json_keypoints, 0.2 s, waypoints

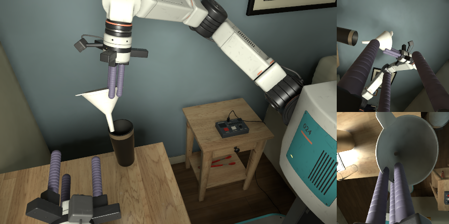R 636 -249 342, 22 17 -96, 56 -83 -2, 14. L 737 -19 342, -1 -100 3, 49 2 87, 70. Camera 639 335 740, -20 -75 -64, -97 26 0
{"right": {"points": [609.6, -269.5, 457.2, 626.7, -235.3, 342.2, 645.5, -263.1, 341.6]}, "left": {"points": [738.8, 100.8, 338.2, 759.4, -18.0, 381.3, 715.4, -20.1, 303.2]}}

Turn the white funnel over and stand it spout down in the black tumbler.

{"right": {"points": [596.9, -255.3, 451.0, 618.8, -244.6, 333.0, 630.4, -261.0, 335.4]}, "left": {"points": [738.8, 100.8, 338.3, 759.5, -18.1, 381.3, 715.4, -20.1, 303.2]}}
